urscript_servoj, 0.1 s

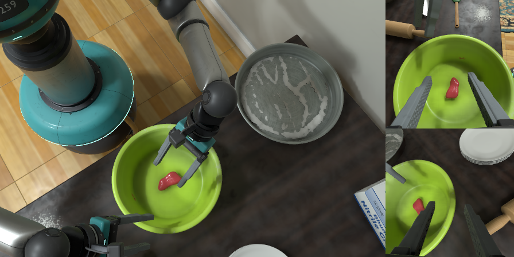R joints 45 27 -51 76 72 -60 165, 513 -27 146, 25 58 -77, 72 -64 -25, 52. L joints 22 27 -19 93 66 -83 124, 432 90 147, 15 -63 -77, -97 -23 0, 64. Torso joints 17. Camera 565 44 937, -23 18 -96, 57 82 2
servoj([0.7792, 0.4753, -0.8821, 1.3332, 1.2576, -1.0484, 2.8745]) # right
rq_move(89) # right
servoj([0.3780, 0.4730, -0.3249, 1.6259, 1.1520, -1.4424, 2.1705]) # left
rq_move(51) # left
set_torso([0.017])

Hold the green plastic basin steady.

servoj([0.7797, 0.4653, -0.8837, 1.3162, 1.2569, -1.0434, 2.8656]) # right
servoj([0.3757, 0.4676, -0.3356, 1.6152, 1.1358, -1.4342, 2.1666]) # left
